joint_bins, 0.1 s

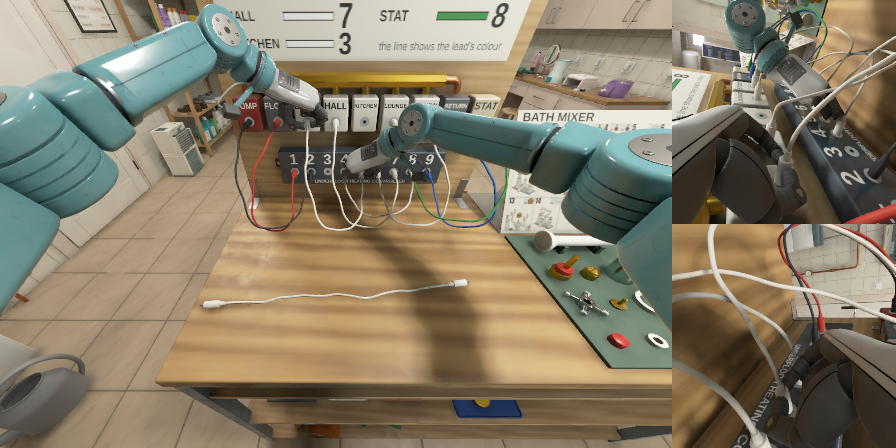R joints 112 18 -103 57 115 -40 -73, 736 -67 109, 62 -5 -78, -1 100 -7, 2, tips 17 34 106, 18 58 108, 6 45 62. L joints 117 13 -88 39 120 -57 -79, 743 65 237, 58 -6 -81, 0 100 -7, 1, tips 21 -36 105, 18 -58 108, 6 -45 63. Torso joints 201. Base. Head 0 41. Camera 196 -1 412, 75 0 -66, 0 -100 0

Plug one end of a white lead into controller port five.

128 128 128 128 128 128 128 2 128 128 128 128 128 128 128 128 128 128 128 128 128 128 128 128 0 128 128 128 128 128 128 128 128 128 128 128 128 128 128 128
